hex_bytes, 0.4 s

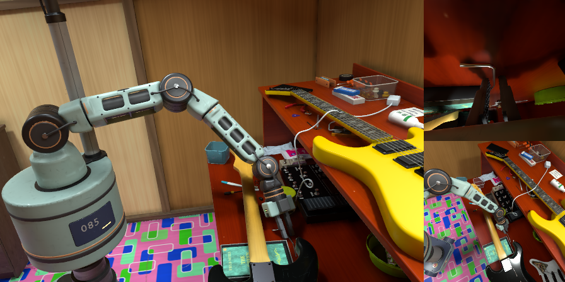R 173 706 789, 23 81 -53, 92 0 39, 15. Camera 704, -4 41 91, 100 10 0

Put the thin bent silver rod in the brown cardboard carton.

81B81E7F37F37FF7EFFFF
